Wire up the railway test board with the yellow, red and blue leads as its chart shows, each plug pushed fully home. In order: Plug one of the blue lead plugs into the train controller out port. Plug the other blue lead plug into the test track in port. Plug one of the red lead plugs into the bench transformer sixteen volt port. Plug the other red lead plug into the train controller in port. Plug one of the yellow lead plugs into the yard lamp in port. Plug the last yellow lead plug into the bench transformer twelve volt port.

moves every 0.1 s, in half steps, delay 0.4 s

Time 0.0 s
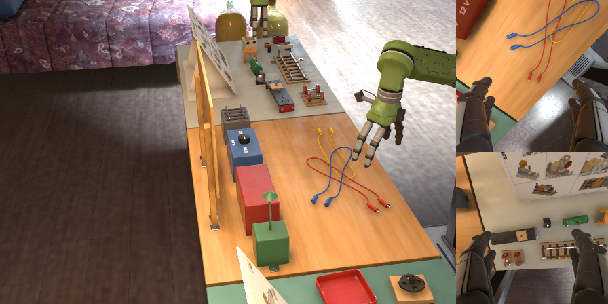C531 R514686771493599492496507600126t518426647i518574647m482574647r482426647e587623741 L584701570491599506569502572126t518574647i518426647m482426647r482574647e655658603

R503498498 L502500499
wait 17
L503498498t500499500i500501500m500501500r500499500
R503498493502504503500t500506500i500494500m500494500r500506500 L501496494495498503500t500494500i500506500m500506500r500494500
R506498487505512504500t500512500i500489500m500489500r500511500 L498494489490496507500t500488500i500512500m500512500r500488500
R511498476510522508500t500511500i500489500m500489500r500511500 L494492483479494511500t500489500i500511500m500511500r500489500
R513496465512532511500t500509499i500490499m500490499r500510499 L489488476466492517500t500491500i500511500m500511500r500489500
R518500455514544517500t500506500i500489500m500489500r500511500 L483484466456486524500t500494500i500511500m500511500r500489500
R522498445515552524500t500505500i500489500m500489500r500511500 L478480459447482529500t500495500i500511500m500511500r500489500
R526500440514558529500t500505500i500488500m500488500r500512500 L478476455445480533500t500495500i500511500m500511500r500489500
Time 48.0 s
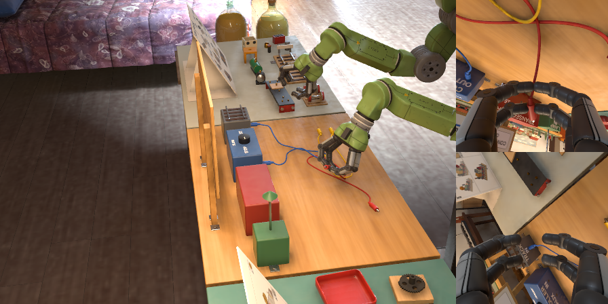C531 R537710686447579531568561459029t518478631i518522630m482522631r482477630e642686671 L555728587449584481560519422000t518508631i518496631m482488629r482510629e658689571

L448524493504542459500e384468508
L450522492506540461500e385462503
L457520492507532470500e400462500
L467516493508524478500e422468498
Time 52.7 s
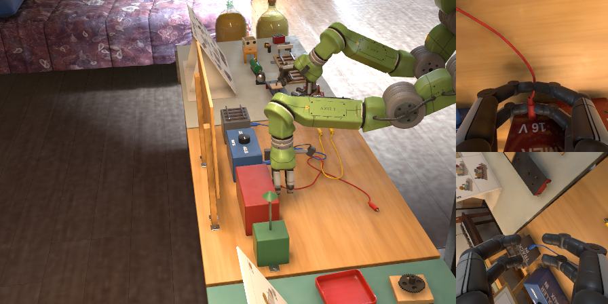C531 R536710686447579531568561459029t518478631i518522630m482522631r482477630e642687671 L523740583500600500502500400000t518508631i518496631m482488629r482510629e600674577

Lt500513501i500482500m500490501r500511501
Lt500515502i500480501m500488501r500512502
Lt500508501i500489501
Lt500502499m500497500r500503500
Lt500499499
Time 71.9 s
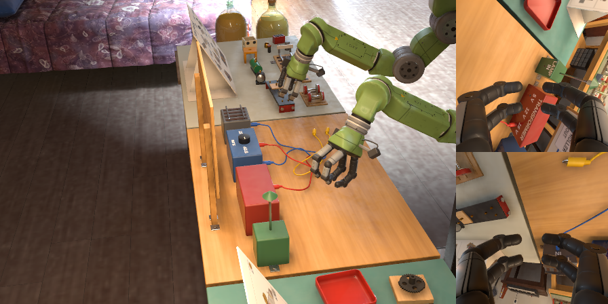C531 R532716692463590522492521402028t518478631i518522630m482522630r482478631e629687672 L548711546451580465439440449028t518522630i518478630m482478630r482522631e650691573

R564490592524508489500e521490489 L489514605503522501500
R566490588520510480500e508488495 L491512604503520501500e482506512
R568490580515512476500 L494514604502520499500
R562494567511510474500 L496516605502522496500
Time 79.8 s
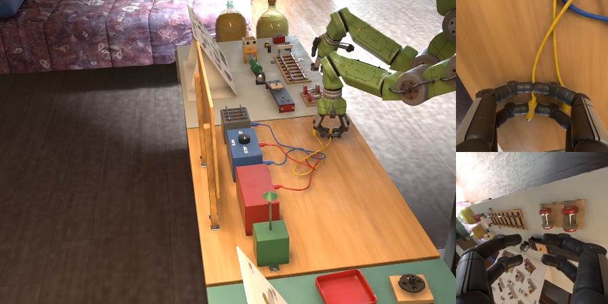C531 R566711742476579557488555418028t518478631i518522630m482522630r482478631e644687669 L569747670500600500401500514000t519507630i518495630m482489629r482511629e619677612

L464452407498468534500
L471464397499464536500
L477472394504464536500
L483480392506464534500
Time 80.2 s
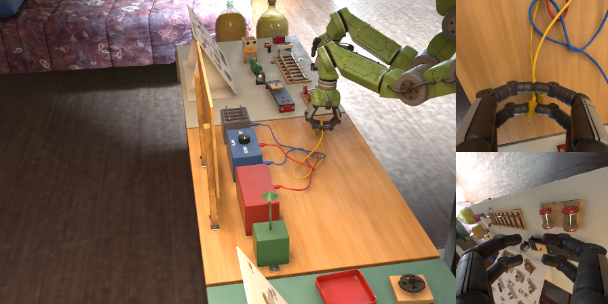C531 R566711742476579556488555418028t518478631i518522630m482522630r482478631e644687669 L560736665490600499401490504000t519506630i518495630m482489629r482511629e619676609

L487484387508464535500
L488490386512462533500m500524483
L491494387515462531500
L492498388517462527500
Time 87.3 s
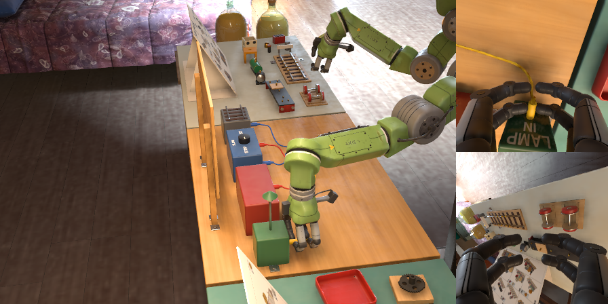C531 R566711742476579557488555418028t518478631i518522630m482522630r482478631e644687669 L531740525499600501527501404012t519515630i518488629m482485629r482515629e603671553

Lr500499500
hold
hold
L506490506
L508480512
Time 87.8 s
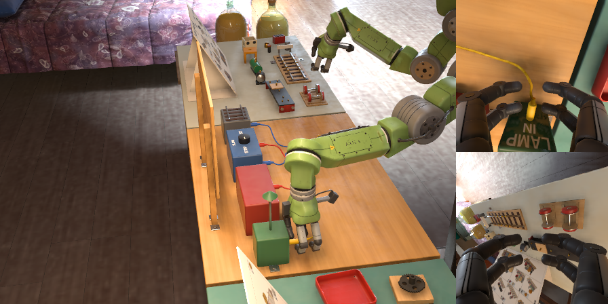C531 R566711742476579557488555418028t518478631i518522630m482522630r482478631e644687669 L531741525499600501527501404029t519522631i518478631m482477631r482523630e603671553

L509468525
L512458540
L516450561499504503500
L517450582498510508500
L516460595494518516500
L514470603490526521500
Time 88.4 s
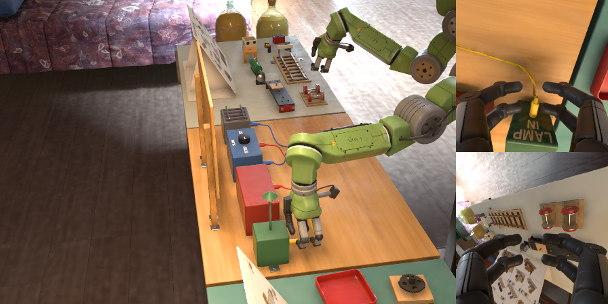C531 R566711742476579557488556418028t518478631i518522630m482522630r482478631e644687669 L532738526499600500527501404028t519522631i518478630m482478631r482522630e605672555

L513478606486532526500
L511482605485536529500
L511488605483538530500
L510492603480538527500
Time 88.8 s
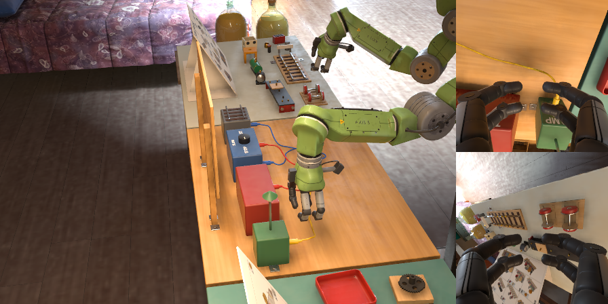C531 R566711742476579557488556418028t518478631i518522630m482522630r482478631e644687669 L534728540494600499523500403028t519522631i518478630m482478631r482522630e613675563

L512496604477538527500
L512496604477538524500
L513498606476540522500
L512498604474540519500
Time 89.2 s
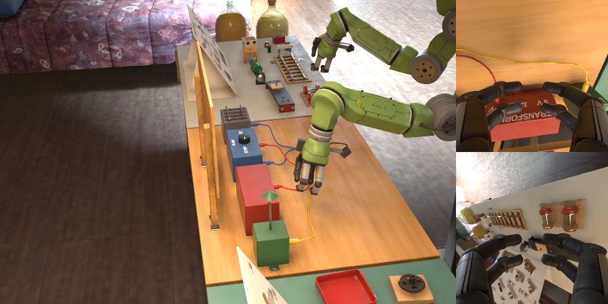C531 R566711742476579557488555418028t518478631i518522630m482522630r482478631e644687669 L536723564472596491497490401028t519522631i518478630m482478631r482522630e628682572

L512500604475540516500
L514500603474540512500
L517502603474542507500
L517502603476542504500
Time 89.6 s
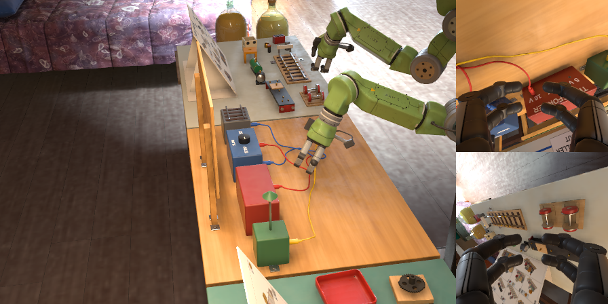C531 R566711742476579557488555418028t518478631i518522630m482522630r482478631e644687670 L537722586453587485474470408028t519522631i518478630m482478631r482522630e640686577

L520502601479542497500
L523504602481542493500e481500529
L526506602484544489500e478498533
L529506600487544487500e481494534
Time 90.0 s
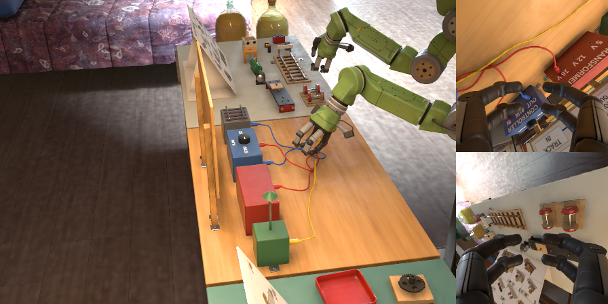C531 R566711742476579557488555418028t518478631i518522630m482522630r482478631e644687670 L540722607441579485453451427028t519522631i518478630m482478631r482522630e642688580

L534506600487544484500e481488534
L540512595491542482500e484488534
L547514591495542482500e488490529
L553514582498542482500e494492523
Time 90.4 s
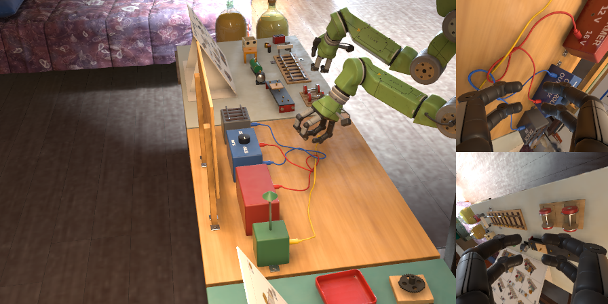C531 R566711742476579557488555418028t518478631i518522630m482522630r482478631e644688670 L544724629440580491432444452028t519522631i518478630m482478631r482522630e639688586

L552512566499540484500e500496514
L548510545500534486500e503498505
L536506527502524489500e504500500
L525504513503516493500e503500498
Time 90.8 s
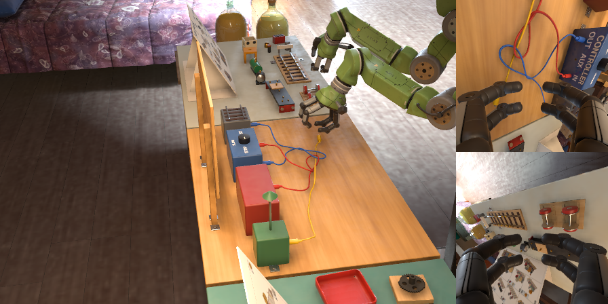C531 R566711742476579557488555418028t518478631i518522630m482522630r482478631e644687670 L552726650449586502416450480028t519522631i518478630m482478631r482522630e635685593

L512502504e502502499
Le500500500
hold
L502498499500500500500
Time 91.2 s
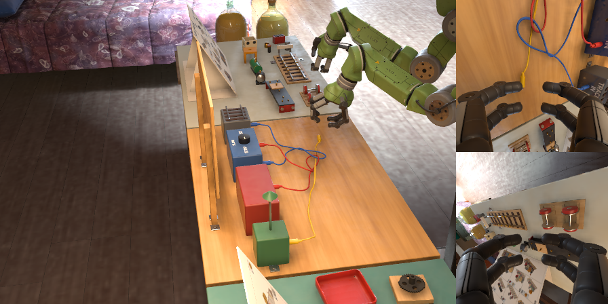C531 R566711742476579557488555418028t518478631i518522630m482522630r482478631e644687670 L561729661458590511409458501028t519522631i518478630m482478631r482522630e636685595

hold
L500502496498500497500
L496506493496502491500
L488516493492502481500
L482526490490504473500
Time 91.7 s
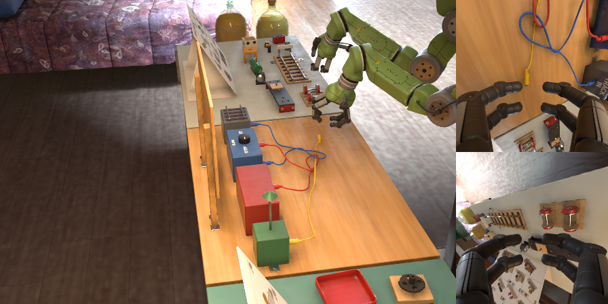C531 R566711742476579556488555418028t518478631i518522630m482522630r482478631e644687670 L563729662461591514409460505028t519522631i518478630m482478631r482522630e636685595

L481538489487504468500
L482546488488504467500
L486550490489504469500
L493548493490504473500
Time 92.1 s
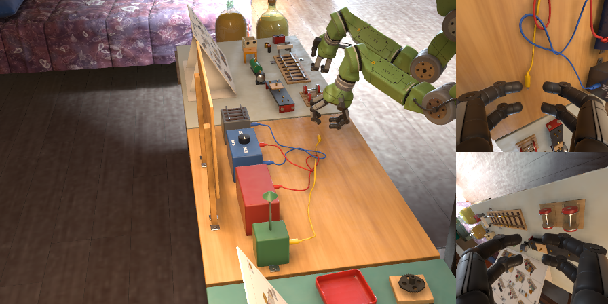C531 R566711742475579557488555418028t518478631i518522630m482522630r482478631e644687670 L562731661467594512406466507028t519522631i518478630m482478631r482522630e633683597

L497540495492504481500
L501530497497502488500
L502520499
L502512499
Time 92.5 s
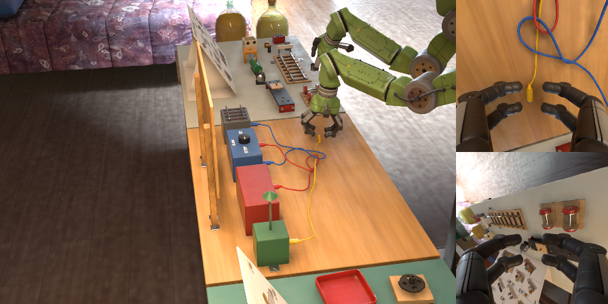C531 R566711742476579556488555418028t518478631i518522630m482522630r482478631e644687670 L559739659487599505401487511028t519522631i518478630m482478631r482522630e621678604

hold
hold
hold
L502502496t500498500i500502500m500503500r500498500
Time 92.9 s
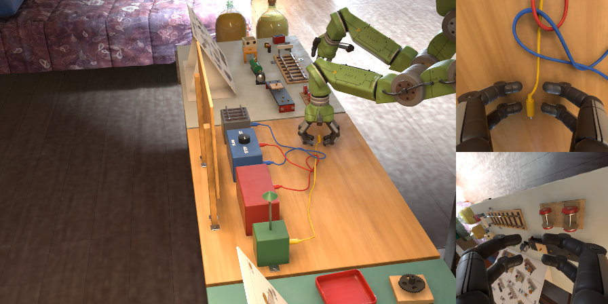C531 R566711742476579557488555418028t518478631i518522630m482522630r482478631e644687669 L558748659501600500401501513028t519522631i518478630m482478631r482522630e615675608

Lt500496500i500505500m500505500r500495500
L503502493
Lt500497500i500504500m500505500r500495500
Lt500497500i500504500m500505500r500496500
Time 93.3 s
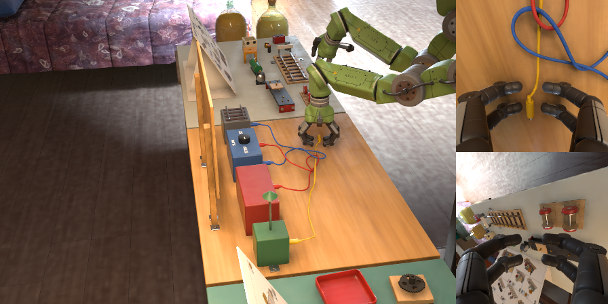C531 R566711742476579557488555418028t518478631i518522630m482522630r482478631e644687670 L558748659500600500401500513028t519522630i518478630m482478630r482522630e615675608

Li500504501r500496501
Lt500497501i500504501m500504501r500496501
Lt500497500i500504500m500504500r500495500
Lt500496500i500505500m500499500r500495500
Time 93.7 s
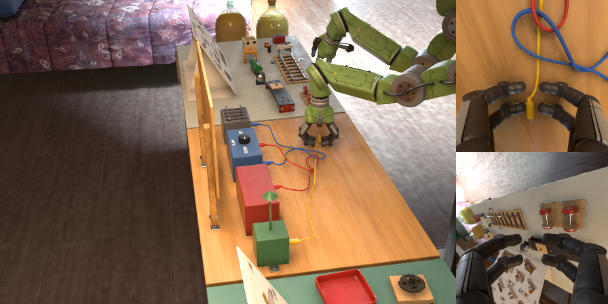C531 R566711742476579557488555418028t518478631i518522630m482522630r482478631e644687670 L558748658500600500401500513018t519518630i518483630m482484630r482516630e615675607

Lt500496500i500505500m500499500r500501500
Lt500496500i500505500r500501500
Lt500496500i500505500
Lt500496500i500505500
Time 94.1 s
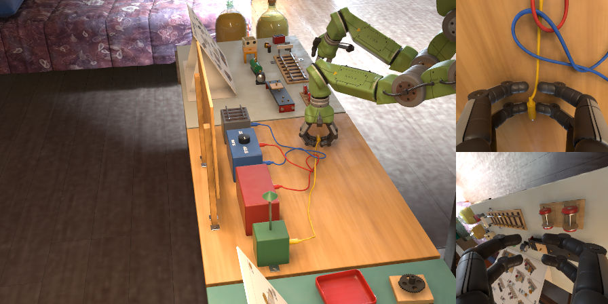C531 R566711742476579557488555418028t518478631i518522630m482522630r482478631e644687670 L558748658500600500401500513010t519514631i518488630m482487631r482513631e615675607

Lt500496500i500505500
Lt500496500i500505500
Lt500501500i500503500
Lt500494495i500511493m500511494r500489494
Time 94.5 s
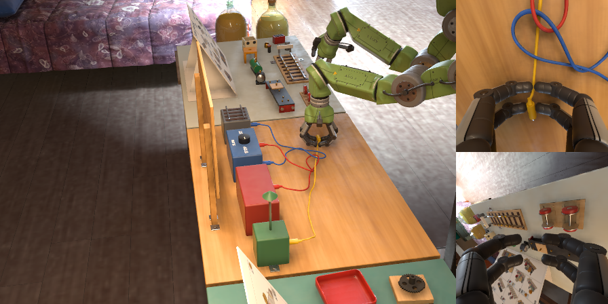C531 R566711742476579557488555418028t518478631i518522630m482522630r482478631e644687670 L558748658500600500401500513000t519510631i518494631m482485631r482513631e615675607

Lt500487490i500520484m500520487r500480487
Lt500482486i500525478m500526481r500475481
Li500525479m500524484r500476483
hold
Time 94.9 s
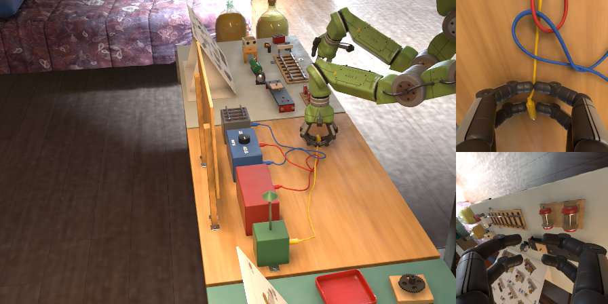C531 R566711742476579557488555418028t518478631i518522630m482522630r482478631e644687670 L558748658500600500401500513000t519510631i518495631m482485631r482513631e615675607

Lt500483488
hold
L502498499
L499490498
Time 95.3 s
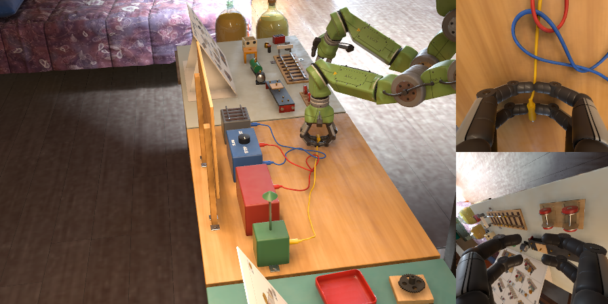C531 R566711742476579557488555418028t518478631i518522630m482522630r482478631e644687670 L558748658500600500401500513000t519509630i518496630m482489628r482511629e615675607

L495476496499498503500
L490456495500494507500
L485444484500488514500
L481432467500480526500
L481434445501470535500
L483442430504464540500
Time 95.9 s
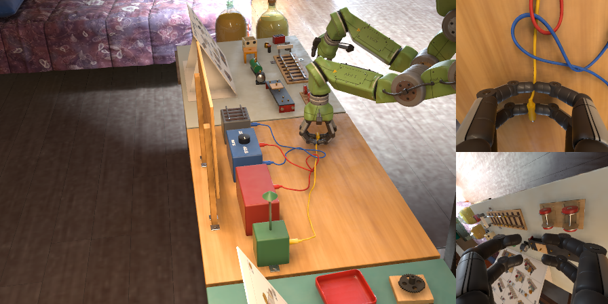C531 R566711742476579557488555418028t518478631i518522630m482522630r482478631e644687670 L557745658499600500401499513000t519509630i518496630m482489628r482511629e615675607

L485456417506462542500
L486468412508460542500
L486478409514458541500
Re500498500 L487486406519458540500t500482487e569540434
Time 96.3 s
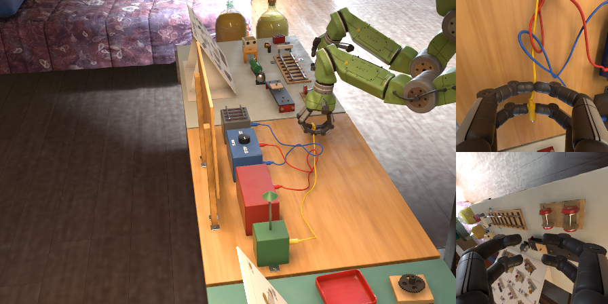C531 R566711742476579556488555418028t518478631i518522630m482522630r482478631e644687669 L552732650479598499402479496000t519509630i518496630m482489628r482511629e621677601

L489492405523456535500
L491500406527454528500
L490504407531454518500
L490506407532452508500
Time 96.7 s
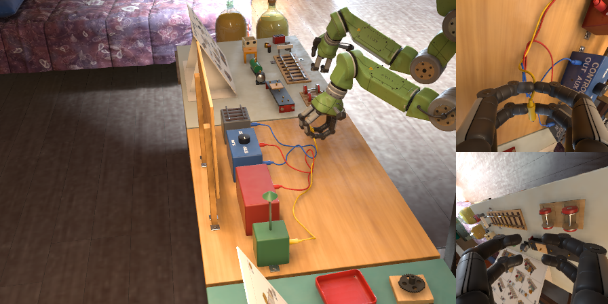C531 R566711742475579556488555418028t518478631i518522630m482522630r482478631e644687670 L548726632453588498417455466000t519509630i518496630m482489628r482511629e635684588

L491508408532452494500
L492512410531454482500
L488512412527456475500
L487514413524458470500
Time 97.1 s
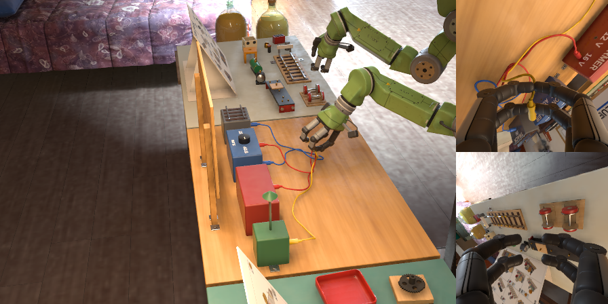C531 R566711742475579556488555418028t518478631i518522630m482522630r482478631e644687670 L545725613440580497441453434000t519508631i518496630m482489628r482511629e647689577

L485516414520460465500
L483520415517460460500
L477524420513462458500
L471532426511462457500
